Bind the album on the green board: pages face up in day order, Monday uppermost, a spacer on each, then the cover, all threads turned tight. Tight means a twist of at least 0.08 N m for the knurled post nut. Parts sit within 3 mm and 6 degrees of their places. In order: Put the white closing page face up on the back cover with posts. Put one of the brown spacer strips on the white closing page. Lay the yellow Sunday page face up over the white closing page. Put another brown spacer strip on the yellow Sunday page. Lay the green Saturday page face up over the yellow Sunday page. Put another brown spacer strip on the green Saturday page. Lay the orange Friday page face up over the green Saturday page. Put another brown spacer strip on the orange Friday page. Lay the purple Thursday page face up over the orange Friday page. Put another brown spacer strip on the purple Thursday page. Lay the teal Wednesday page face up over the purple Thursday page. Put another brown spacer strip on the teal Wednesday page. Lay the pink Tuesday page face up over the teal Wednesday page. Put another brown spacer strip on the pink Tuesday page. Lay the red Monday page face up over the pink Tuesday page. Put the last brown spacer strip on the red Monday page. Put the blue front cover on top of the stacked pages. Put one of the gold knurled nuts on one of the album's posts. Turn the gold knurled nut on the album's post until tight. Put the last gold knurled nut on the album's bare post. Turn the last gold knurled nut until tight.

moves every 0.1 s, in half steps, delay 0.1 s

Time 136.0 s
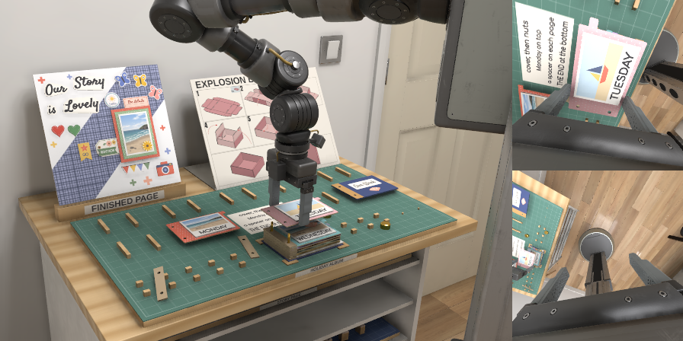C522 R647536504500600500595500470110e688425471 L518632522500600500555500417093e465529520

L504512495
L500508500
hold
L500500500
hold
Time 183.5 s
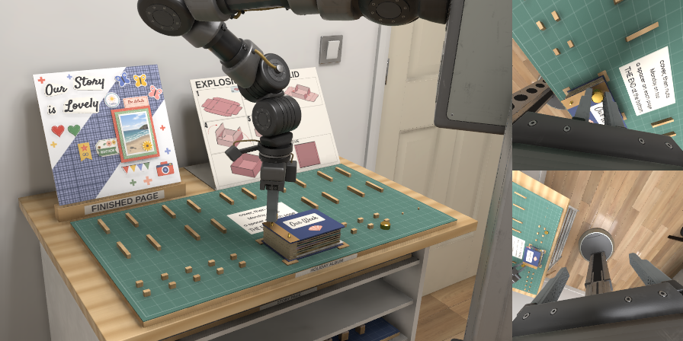C522 R647536504500600500595500470110e688425471 L508633523500600500489500599021e461524512

L500502500500380500500
L500502500500382500500
L501500498500382500500
L501500498500388500500
L500500500500426500500
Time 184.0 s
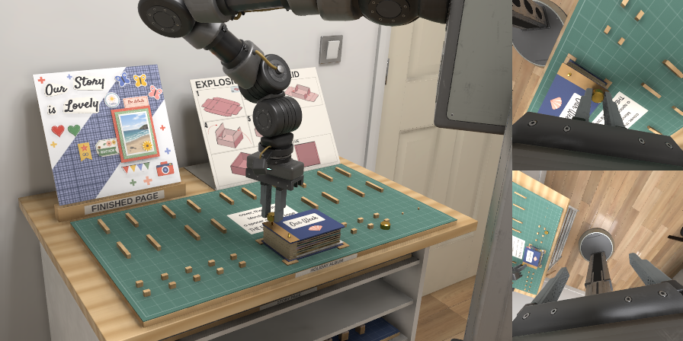C522 R647536504500600500595500470110e688425471 L508633523500600500409500541021e461524512

hold
hold
hold
L501502498500500500500
L501506498
L500508500500498500500
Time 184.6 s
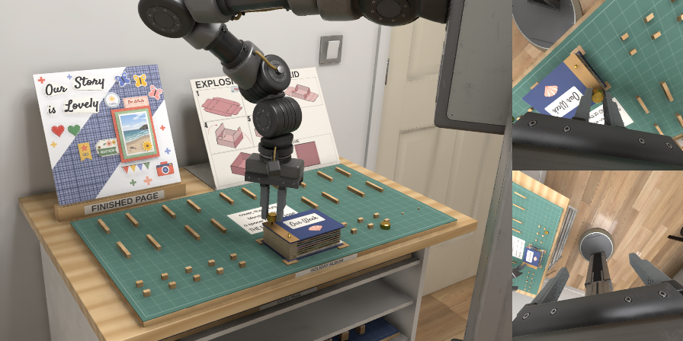C522 R647536504500600500595500470110e688425471 L508634523500600500404500529021e461525512

L500508500
L500508500
L501508498
hold
hold
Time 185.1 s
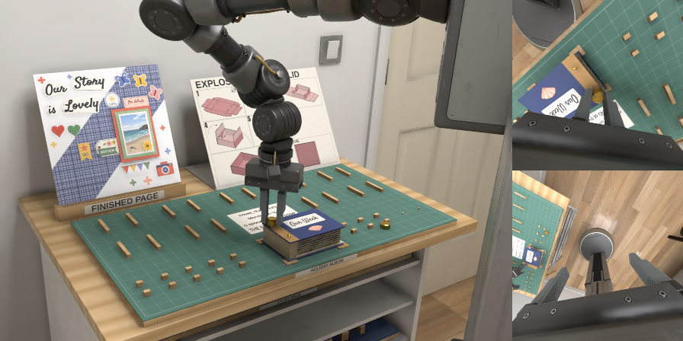C522 R647536504500600500595500470110e688425471 L508636523500600500404500528021e461526512

L500500500500546500500
L500502500500592500500
L500502500500614500500
L500502500500616500500
L502502501500618500500
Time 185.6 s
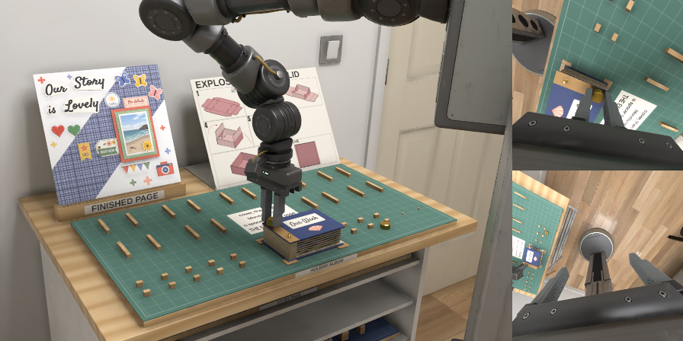C522 R647536504500600500595500470110e688425471 L508636523500600500446500584021e461526512

L502500501500616500500
L502500501500618500500
L502502501500616500500
L502502501500618500500
L502502501500618500500
